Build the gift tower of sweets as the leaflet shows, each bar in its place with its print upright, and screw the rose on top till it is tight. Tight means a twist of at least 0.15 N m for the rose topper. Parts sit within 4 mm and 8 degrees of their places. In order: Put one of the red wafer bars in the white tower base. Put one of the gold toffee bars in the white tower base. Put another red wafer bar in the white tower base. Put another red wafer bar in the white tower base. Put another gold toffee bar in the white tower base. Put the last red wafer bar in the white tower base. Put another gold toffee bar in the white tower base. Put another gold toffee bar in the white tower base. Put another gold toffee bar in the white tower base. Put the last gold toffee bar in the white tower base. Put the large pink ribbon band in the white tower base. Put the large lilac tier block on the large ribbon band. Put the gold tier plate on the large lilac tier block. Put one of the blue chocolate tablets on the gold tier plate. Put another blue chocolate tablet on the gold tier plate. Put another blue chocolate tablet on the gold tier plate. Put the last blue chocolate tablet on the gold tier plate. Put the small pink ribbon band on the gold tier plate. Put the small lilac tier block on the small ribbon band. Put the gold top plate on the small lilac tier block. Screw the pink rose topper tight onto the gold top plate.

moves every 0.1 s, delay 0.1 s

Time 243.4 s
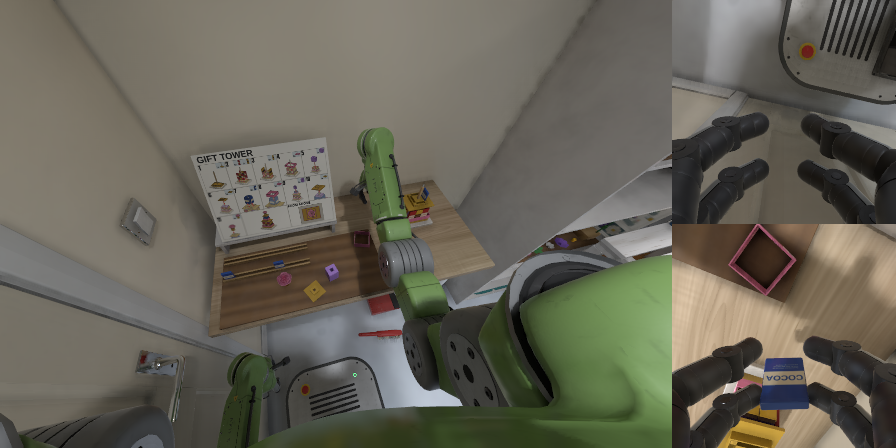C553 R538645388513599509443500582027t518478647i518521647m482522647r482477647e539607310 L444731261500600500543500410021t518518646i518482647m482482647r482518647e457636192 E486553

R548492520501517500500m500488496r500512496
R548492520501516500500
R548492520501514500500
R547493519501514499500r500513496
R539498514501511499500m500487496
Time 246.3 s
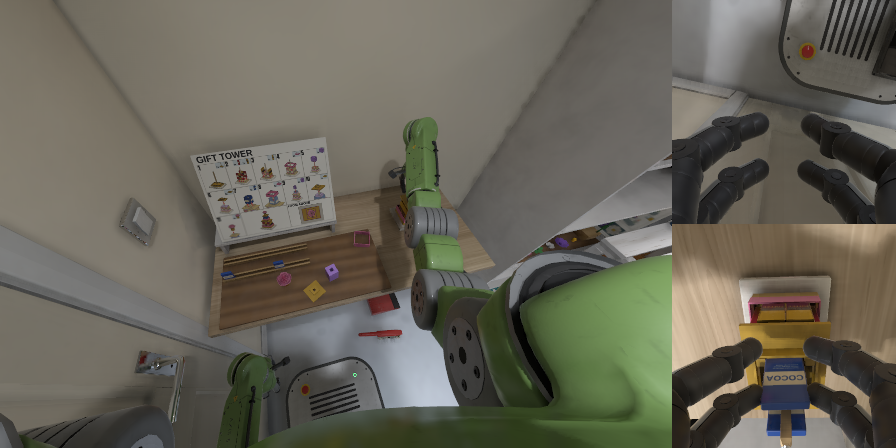C553 R571652402517599503476501597027t518478647i518521647m482523647r482478647e552601324 L444731261500600500543500410021t518518646i518482647m482482647r482518647e457636192 E486553

R499503499
Rm500483494
hold
Rm500482494
hold
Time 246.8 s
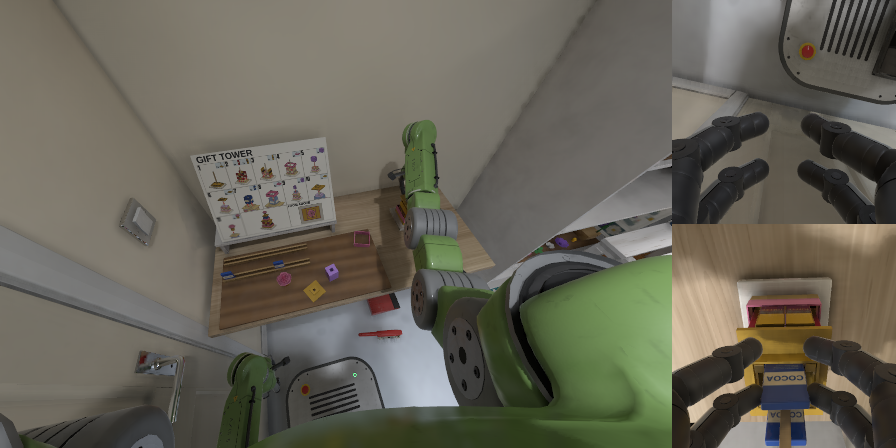C553 R570653402517599503476501597027t518478647i518521647m482523647r482478646e552602324 L444731261500600500543500410021t518518646i518482647m482482647r482518647e457636192 E486553

R500499499t500497500i500503500m500485495r500514495
Rt500492500i500509500m500491496r500507496
Rt500492500m500493496r500506496
Rm500494496r500505497
Rm500496497r500504498
Rm500497498r500503499
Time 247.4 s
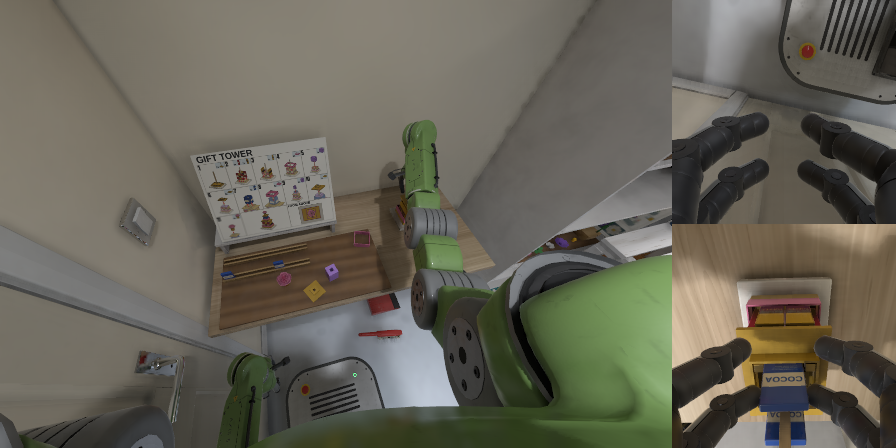C553 R571653402517599503476501597043t518470647i518529647m482522645r482476645e552602324 L444731261500600500543500410021t518518646i518482647m482482647r482518647e457636192 E486553

Rm500499499r500502499
Rm500500499r500501500
R499497498m500501500r500500499
R498486498m500502501r500499500
R494476497m500503502r500498501
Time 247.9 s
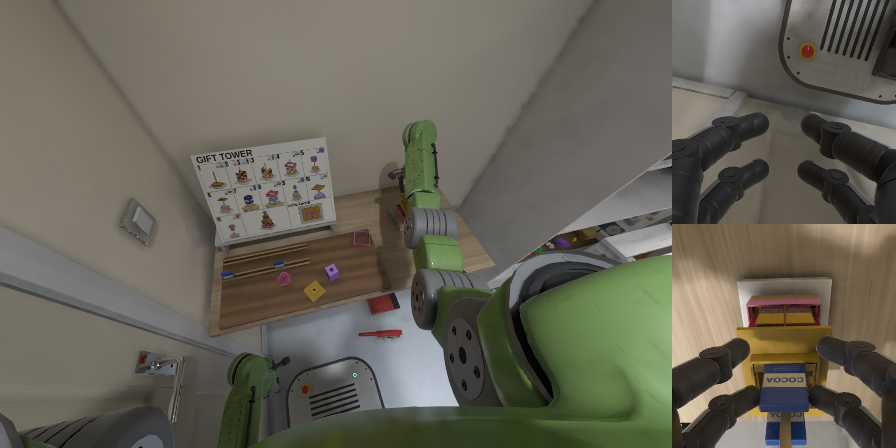C553 R570653402517599503476501597044t518470647i518530647m482524644r482476645e552602324 L444731261500600500543500410021t518518646i518482647m482482647r482518647e457636192 E486553

R475480491500499500500m500504502r500497502
R455491483500497500500m500504502r500496502
R445498478500491500500m500503501r500496501
R443501476500484500500
R444503475499479500500
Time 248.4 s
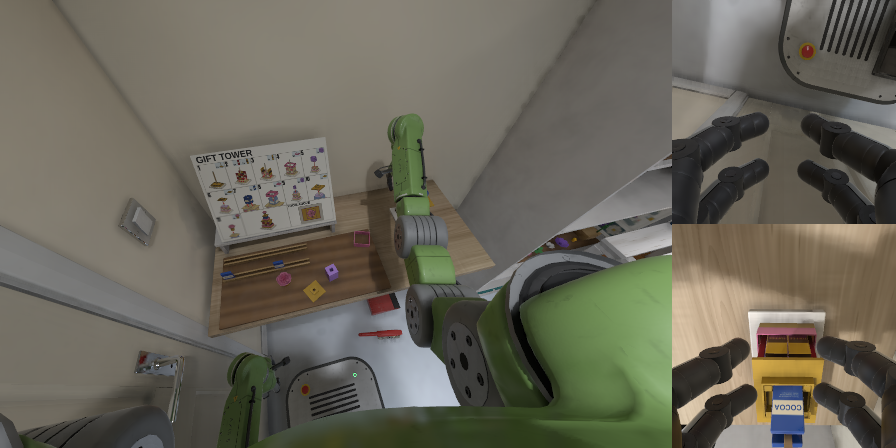C553 R551646395516598506467500594044t518470647i518530647m482529647r482471647e542605315 L444731261500600500543500410021t518518646i518482647m482482647r482518647e457636192 E486553

R445503475499476500500
R445504474499473500500
R445506474499471500500e482507475 Le501500500
R445507474499470500500e484506476
R446506474500469500500e485508479
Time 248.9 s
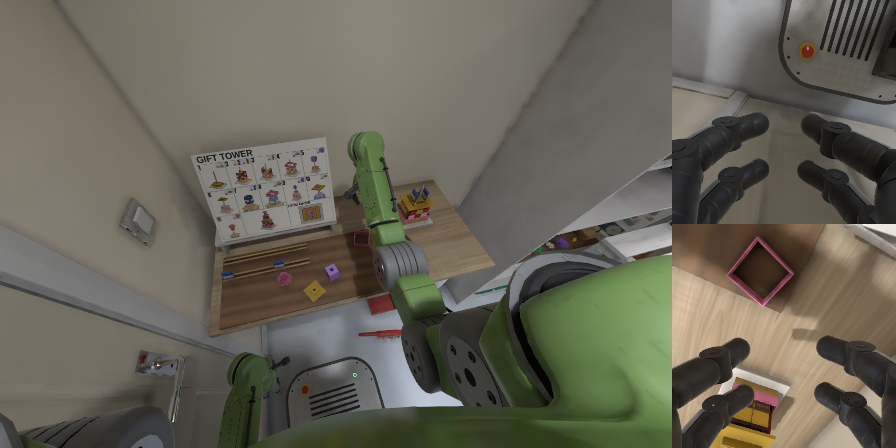C553 R522648382513598513426501568044t518470647i518530647m482530647r482470647e532611302 L444731261500600500543500410021t518518646i518482647m482482647r482518647e457636192 E486553

R446506473500469501500e486509480
R447508473499470501500e487507483
R447509474499470501500e487506484
R448509474500471501500e487505486
R448509474500473501500
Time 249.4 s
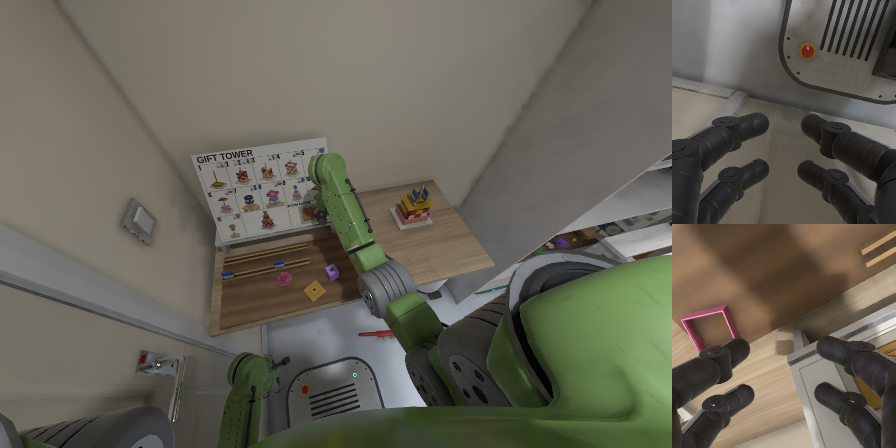C553 R492652368504598517401501517044t518470647i518530647m482530647r482470647e525615293 L444731261500600500543500410021t518518646i518482647m482482647r482518647e457636192 E486553

R448510473500476501500
R448510473500479501500
R448510474500483501500
R450511475500490501500
R453512477500496501500
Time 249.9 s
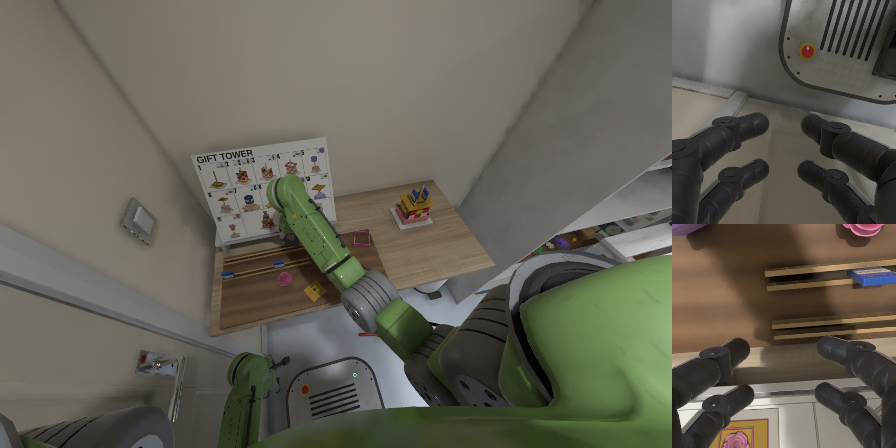C553 R464658354497598517403501478044t518470647i518530647m482530647r482470647e515617289 L444731261500600500543500410021t518518646i518482647m482482647r482518647e457636192 E486553

R461510481500499501500
R472508486
R485510492
R496511497
R501507499
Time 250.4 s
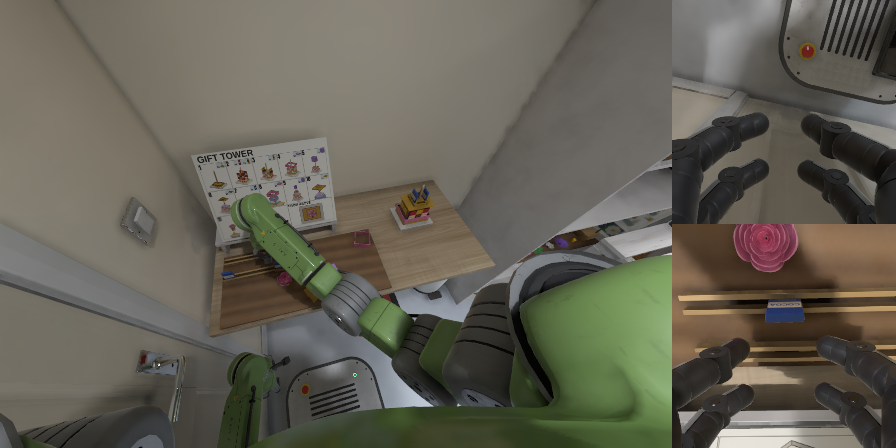C553 R448664347497598517403501476044t518470647i518530647m482530647r482470647e509617288 L444731261500600500543500410021t518518646i518482647m482482647r482518647e458636192 E486553

hold
hold
hold
hold
hold
R502500499
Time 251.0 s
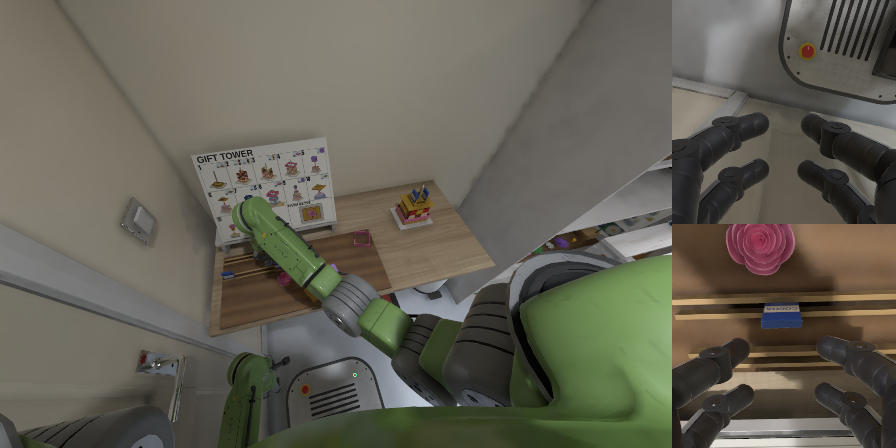C553 R448666347496598517403500476044t518470647i518530647m482530647r482470647e509618287 L444731261500600500543500410021t518518646i518482647m482482647r482518647e457636192 E486553

R503500500
hold
hold
hold
R500510499
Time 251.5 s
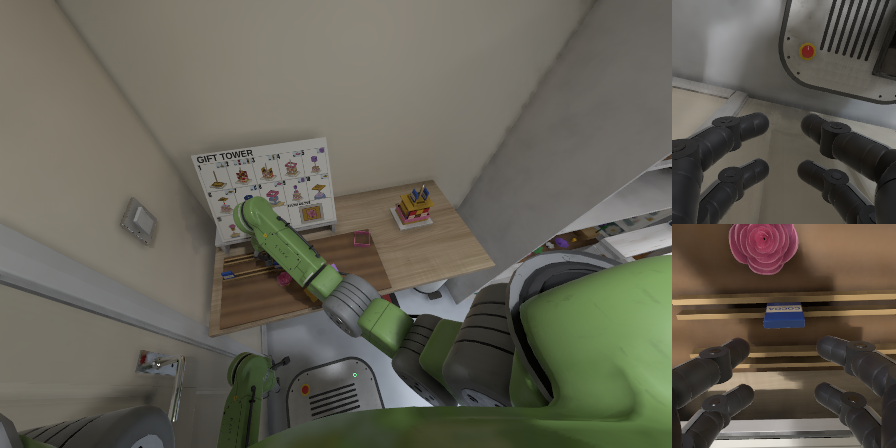C553 R448666347496598517403500476044t518470647i518530647m482530647r482470647e509618287 L444731261500600500543500410021t518518646i518482647m482482647r482518647e457636192 E486553

R500519499499500500500
R501521499
R501518499
R501513499
R501508499
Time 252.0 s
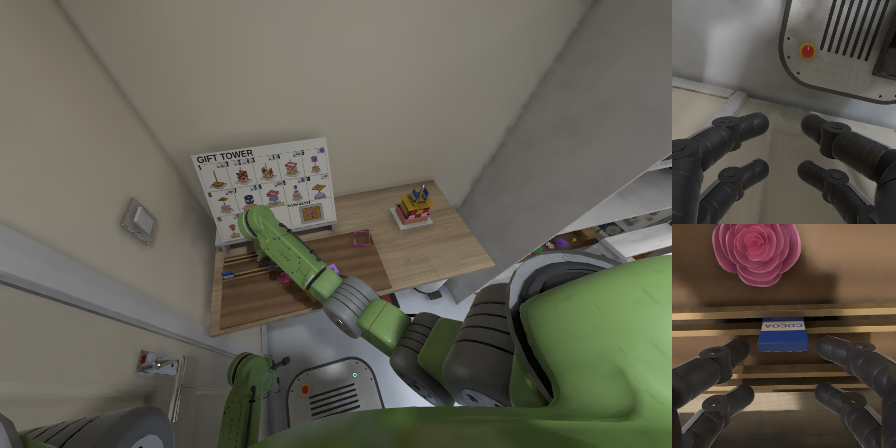C553 R448675347496599516403500476044t518470647i518530647m482530647r482470647e509620287 L444731261500600500543500410021t518518646i518482647m482482647r482518647e457636192 E486553

R501505499
hold
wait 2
Rt500505500i500495500m500495500r500505500
hold
Rt500505500i500495500m500495500r500505500
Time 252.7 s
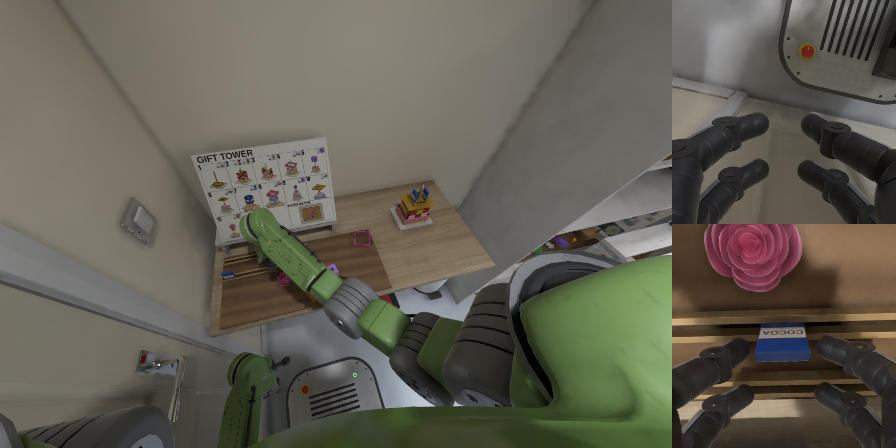C553 R448677347496599516403500476040t518472647i518528647m482528647r482472647e509621287 L444731261500600500543500410021t518518646i518482647m482482647r482518647e457636192 E486553

Rt500505500i500495500m500495500r500505500
Rt500503499i500496499m500495499r500504499
Rt500507498i500490497m500490497r500510497
Rt500511496i500484495m500485495r500515495
Rt500512496i500483494m500486495r500514495
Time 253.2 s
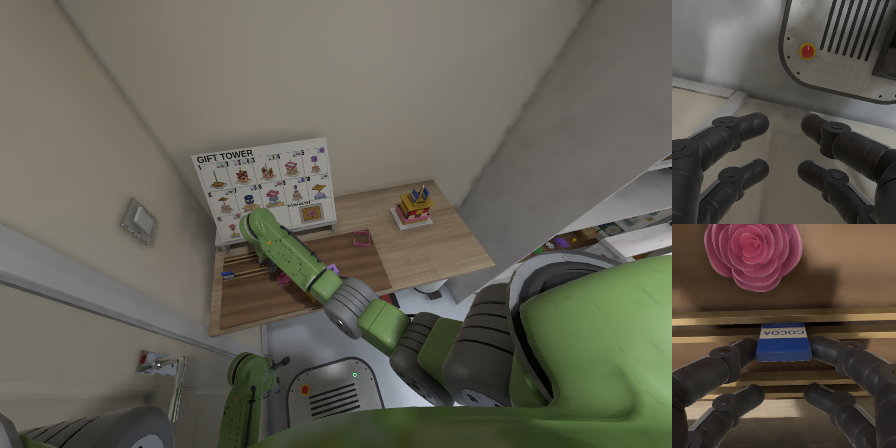C553 R448677347496599516403500476030t518477646i518523646m482518645r482481645e509621287 L444731261500600500543500410021t518518646i518482647m482482647r482518647e457636192 E486553

R501498499i500483495m500490497r500510497
R501495499t500511497i500485495m500497499r500503499
R501491499t500509498i500488497m500503502r500497502
R501486500t500507499i500491498m500506503r500494503
R501482500t500505499i500493499m500508503r500492503
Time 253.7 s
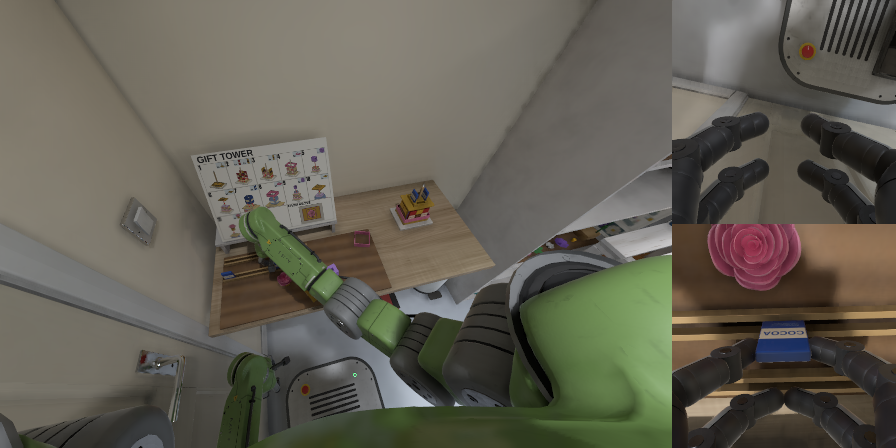C553 R448674347496599516403500476029t518478646i518523646m482509642r482491642e509621287 L444731261500600500543500410021t518518646i518482647m482482647r482518647e457636192 E486553

R501478499t500504499i500494499m500507502r500493502
R501480499t500503499i500495499m500506502r500494502
R501487499t500502499i500496499m500505501r500495501
R501494499r500496501
Ri500497499m500503500
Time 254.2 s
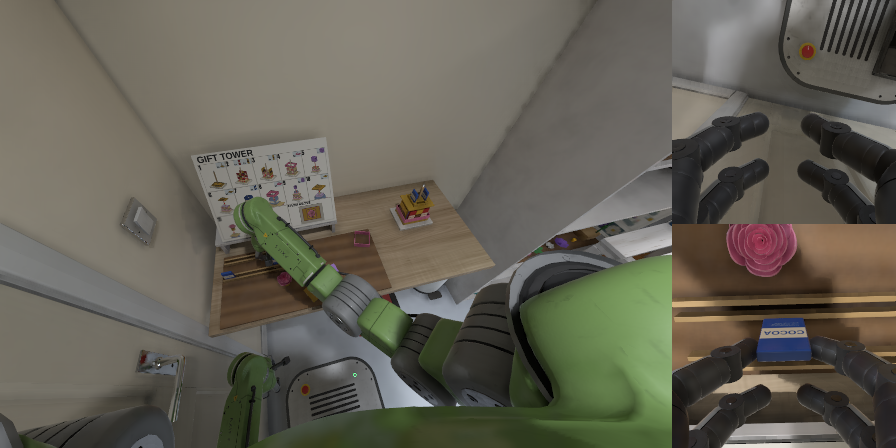C553 R448666347496599516403500476031t518477647i518524647m482518646r482481646e509618288 L444731261500600500543500410021t518518646i518482647m482482647r482518647e457636192 E486553

Rt500505499i500494499m500499500r500502500
Rt500507498i500490497m500494498r500506498
Rt500509497i500487496m500492497r500508497
R508497503t500507498i500489496m500494498r500505498e504496500 Le500500499
R519491509t500506498i500491497m500499500r500501500
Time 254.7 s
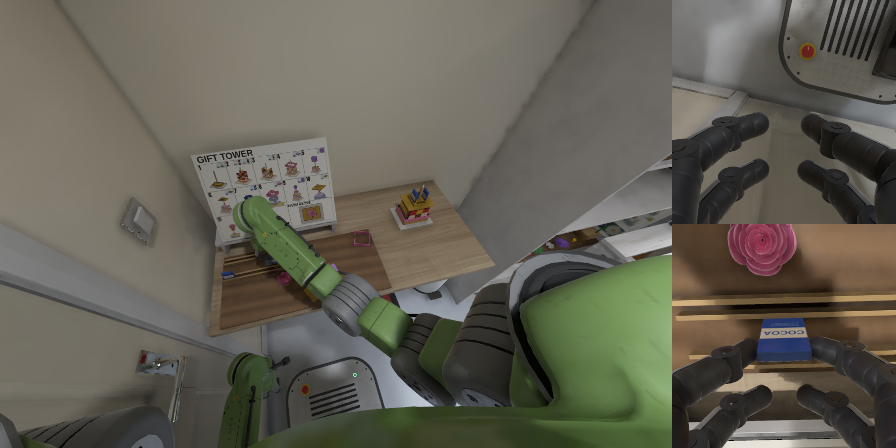C553 R448666347496599516403500476029t518478646i518523647m482513644r482486644e509617288 L444731261500600500543500410021t518518646i518482647m482482647r482518647e457636192 E486553

R531487516t500505499i500492498m500503501r500497501
R540485522t500504499i500494499m500504502r500496502
R545485526m500504501r500496501
R546485528t500503499i500495499m500503501r500497501
R545485528
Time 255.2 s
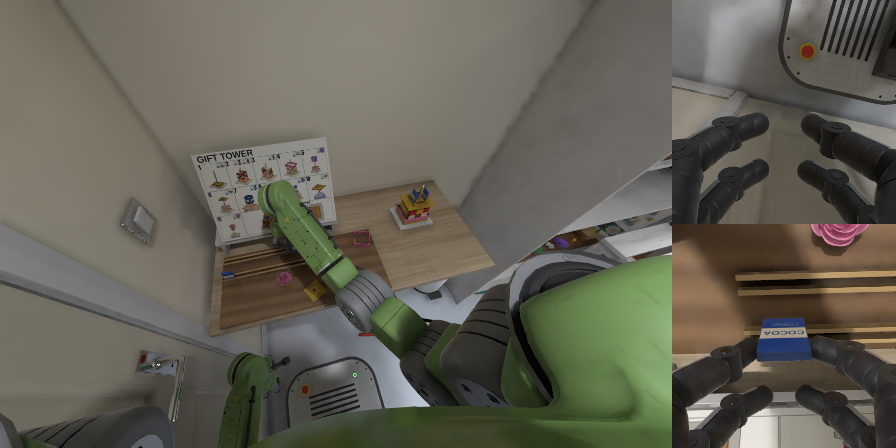C553 R467659358495599516403499476030t518477647i518524647m482516645r482483645e518616291 L444731261500600500543500410021t518518646i518482647m482482647r482518647e457636192 E486553

R545485527
R545485527t500504499i500493498m500499500r500501500
R545486528t500505499i500492498
R545486528t500506499m500498500r500502500
R545486528500500500500
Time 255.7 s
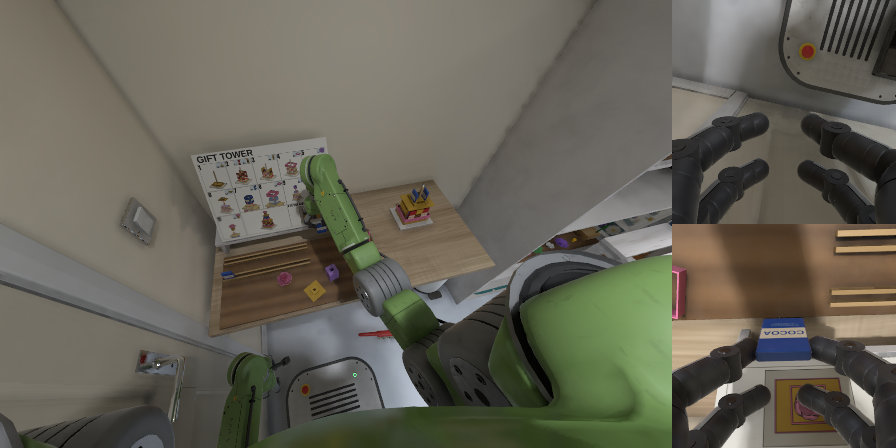C553 R491651374495599516403499476030t518477647i518523647m482517645r482483645e527612298 L444731261500600500543500410021t518518646i518482647m482482647r482518647e457636192 E486553

R545486528t500505499i500493499m500499500r500500499
R545487527t500504499i500495499m500502500r500498500
R546487526500500499500t500503499m500503501r500497501e516483518 Le500500500
R546488527t500502499i500496499r500497501
R546488526m500503501r500497501
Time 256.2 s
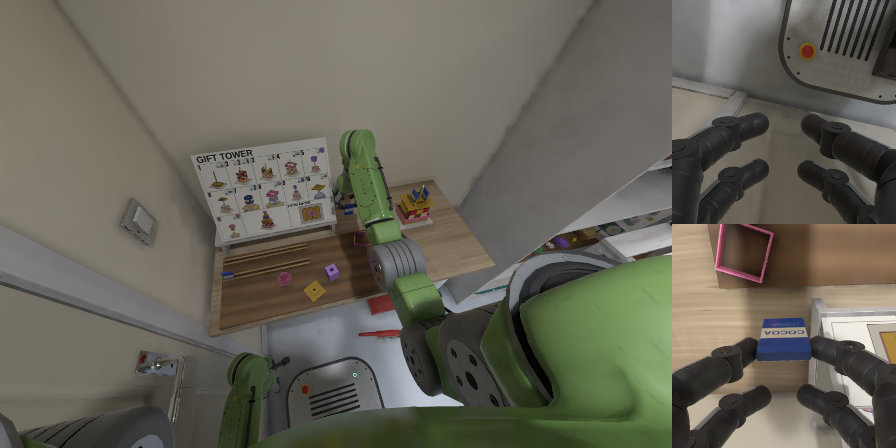C553 R515644389495599515403499475030t518477647i518524647m482517646r482482645e535604309 L444731261500600500543500410021t518518646i518482647m482482647r482518647e457636192 E486553

R547488526i500497499
R547489525
R547490524t500504499i500495499m500499500r500501500
R548491523t500505499i500493498m500497499r500503499
R549492522i500492498m500496499r500504499
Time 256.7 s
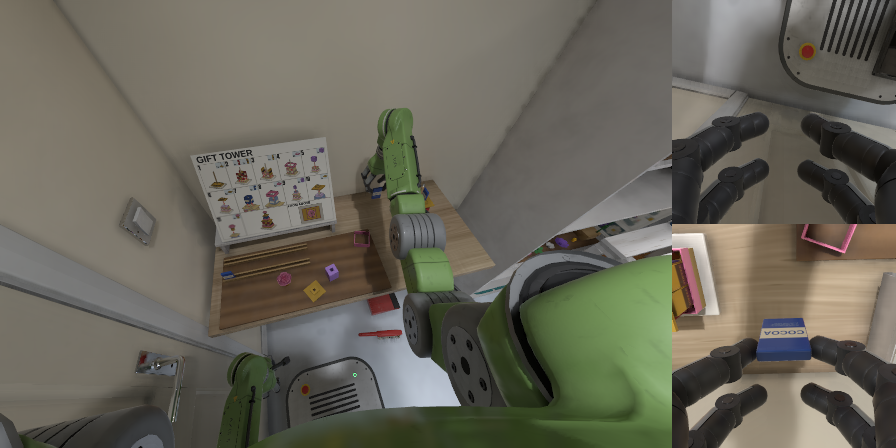C553 R541639404495599515403499475031t518477647i518524647m482519646r482480646e546595321 L444731261500600500543500410021t518518646i518482647m482482647r482518647e457636192 E486553

R549494520
R550495518t500504499i500494498m500500499r500501500
R551498515t500503499m500502500r500498500
R551503511501500500500i500496499m500503501r500497501
R542509506m500503501
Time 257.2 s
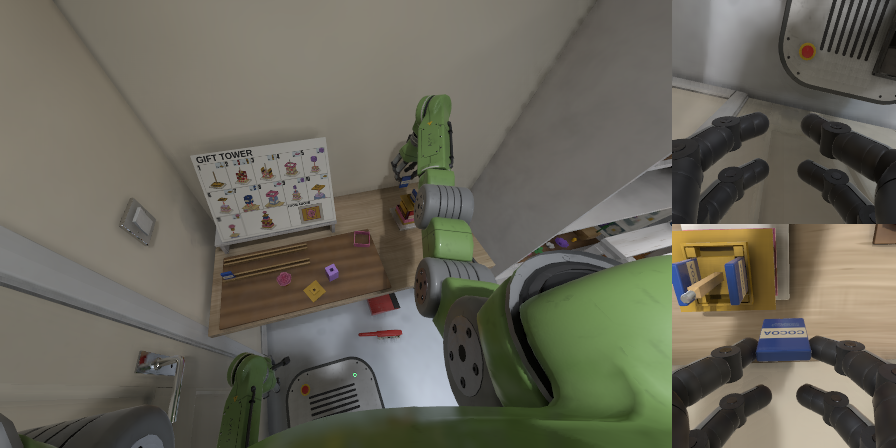C553 R568637414495599515403499475030t518477647i518523647m482517645r482482645e559585330 L444731260500600500543500410021t518518646i518482647m482482647r482518647e457636192 E486553

R526515501m500501500r500499500
R512519499t500504499i500495499m500499500r500501500
R502517498i500494499
R499511498t500505499m500498500r500502500
Rt500504499
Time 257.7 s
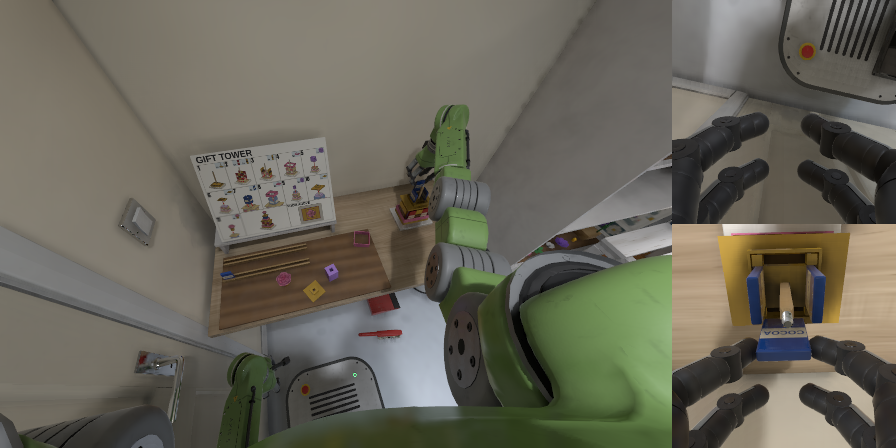C553 R578646415495599515403499475030t518477647i518524647m482518646r482481646e563587330 L444731260500600500543500410021t518518646i518482647m482482647r482518647e457636192 E486553

R499500499m500501500r500499500
Rt500503499i500495499
Rt500502499i500496499m500502500r500498500
Rm500502500r500498500
Ri500497499
R498498498t500504499i500494498m500498500r500502500
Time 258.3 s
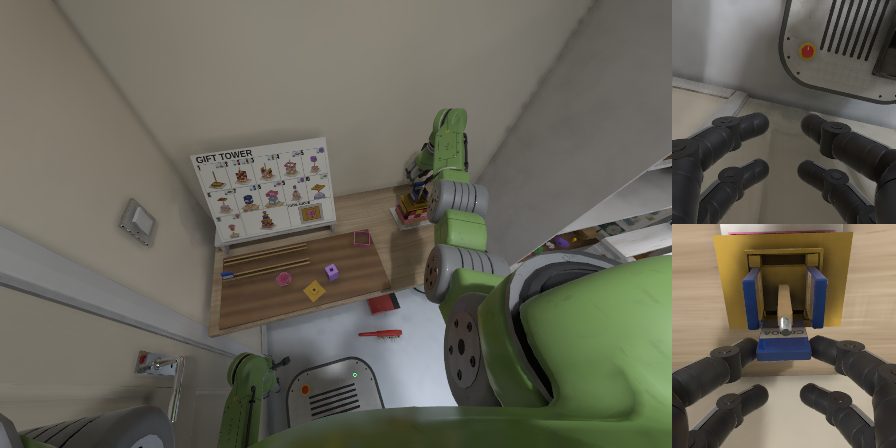C553 R578647415495599515403499475031t518477647i518524647m482519646r482480646e563588330 L444731260500600500543500410021t518518646i518482647m482482647r482518647e457636192 E486553

Rt500507498i500490497m500494498r500506498
R498498498t500508498i500489497m500493498r500507498
Rt500507498i500490497
Rt500506499i500491498m500499500r500501500
Rt500504499i500494498m500504501r500496501
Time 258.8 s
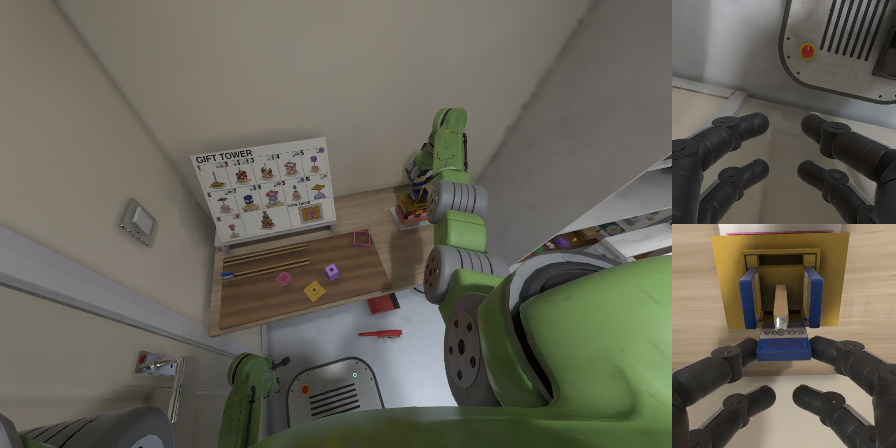C553 R578646415495599515403499476030t518477647i518523647m482513644r482486644e563588330 L444731260500600500543500410021t518518646i518482647m482482647r482518647e457636192 E486553

R500501498499500500500t500503499i500495499m500505502r500495502
R500502497498500500500i500496499m500505501r500495501
R500503498t500503499m500504501
R499502499i500496499
R499505498t500504499i500494499m500499500r500501500
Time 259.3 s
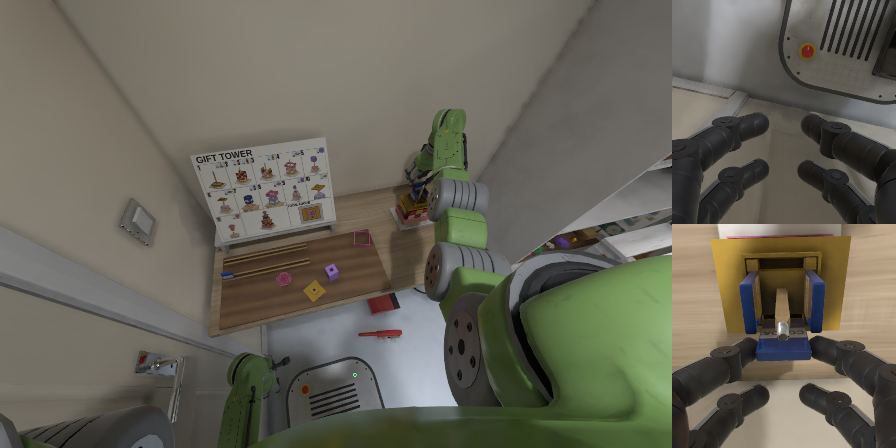C553 R578648415495599513403499476030t518477647i518524647m482519646r482481645e563587331 L444731260500600500543500410021t518518646i518482647m482482647r482518647e457636192 E486553

R499506498t500506498i500491498m500495499r500504499
R499507498t500507498i500490497m500494498r500505499
R499506499i500491497m500496499
R499504499t500505499i500492498m500499500r500501500
Rt500504499i500494499m500503501r500498501
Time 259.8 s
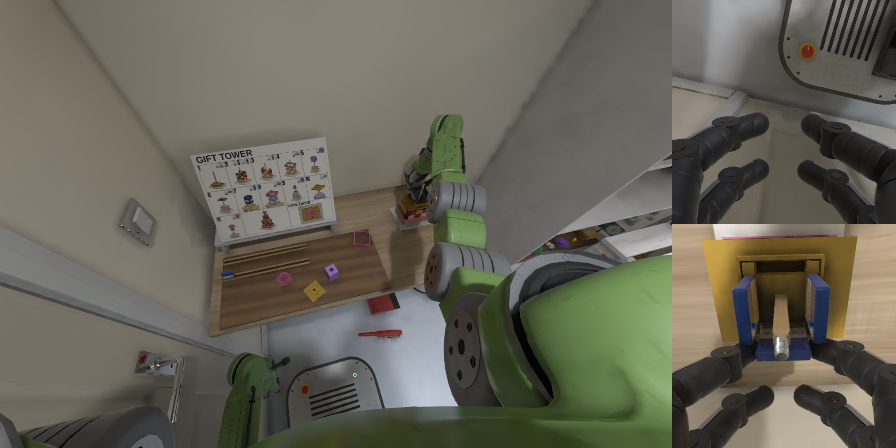C553 R578652415495599513403499476030t518477647i518523647m482514644r482485645e563589331 L444731260500600500543500410021t518518646i518482647m482482647r482518647e457636192 E486553

Ri500495499m500504501r500496501
Rt500503499i500496499m500504501r500496501
Rt500502500i500497499
Rt500501500i500499500m500499500r500501500
Rt500499500i500501500
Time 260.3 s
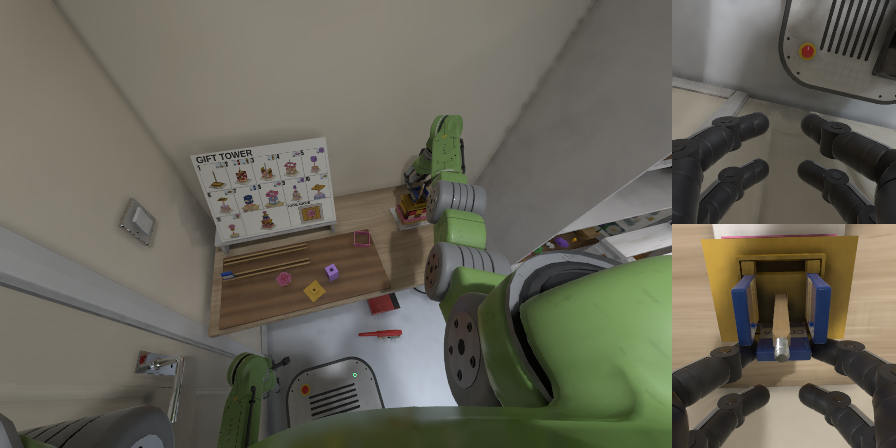C553 R578652415495599513403499476031t518477647i518524647m482518646r482481646e563589331 L444731260500600500543500410021t518518646i518482647m482482647r482518647e457636192 E486553

Rm500499500r500501500
Rt500498500i500502500m500501500r500499500
Rt500497500i500502500m500503500r500497500
Rt500495500i500505500m500507500r500493500
Rt500495500m500510501r500490501
Rm500509501r500491501
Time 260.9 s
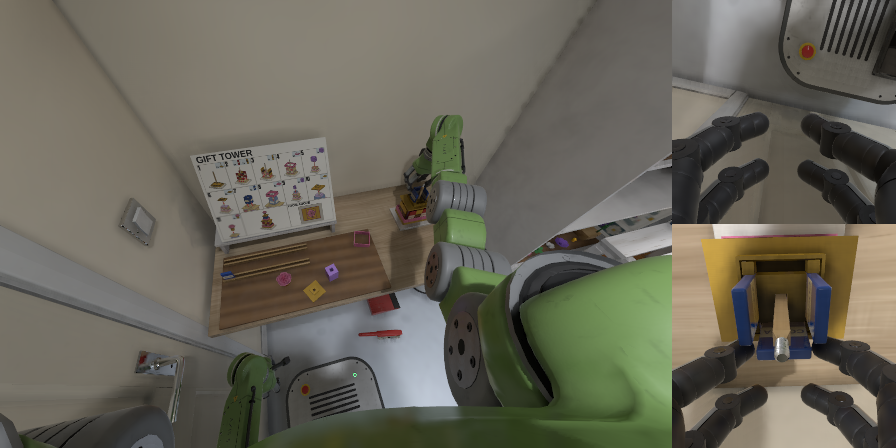C553 R578652415495599513403499476042t518471647i518529647m482523646r482477646e563589331 L444731260500600500543500410021t518518646i518482647m482482647r482518647e457636192 E486553

Rm500507501
Rr500497500
Ri500500499r500498500
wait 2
R500497498
R499486498
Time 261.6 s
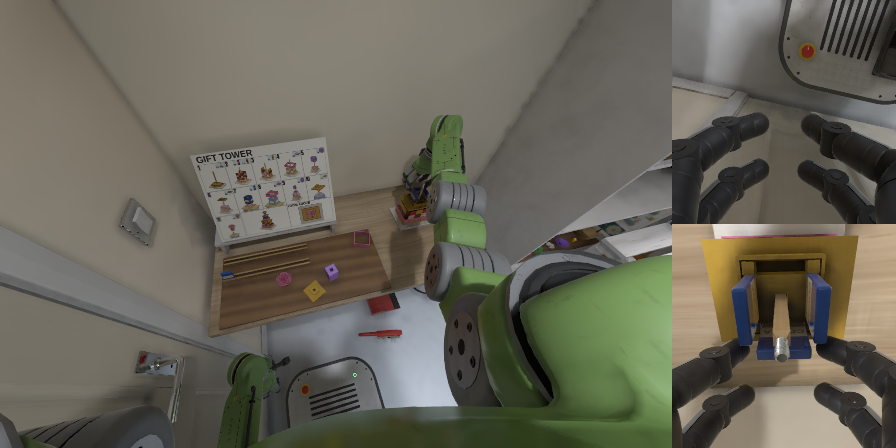C553 R578652415495599513403499476044t518470647i518530646m482529647r482470646e563589331 L444731260500600500543500410021t518518646i518482647m482482647r482518647e457636192 E486553

R497473498e498485501 Le500500500
R483466496e491487500
R467467493e483494495 Le500499502
R453475488e476503491 Le500501501
R446482483
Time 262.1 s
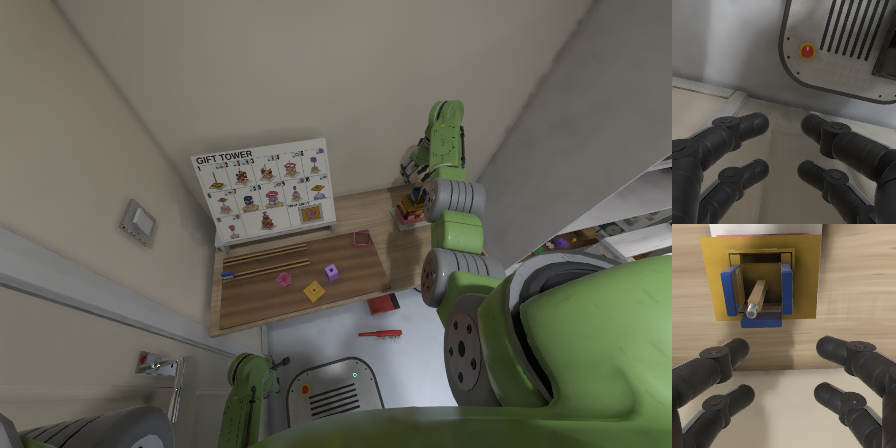C553 R571640414495599514403499476044t518470647i518530646m482529647r482470646e559586329 L444732260500600500543500410021t518518646i518482647m482482647r482518647e456636192 E486553

R443489479
R443494477499499500500
R444500475
R444503473
R445506472
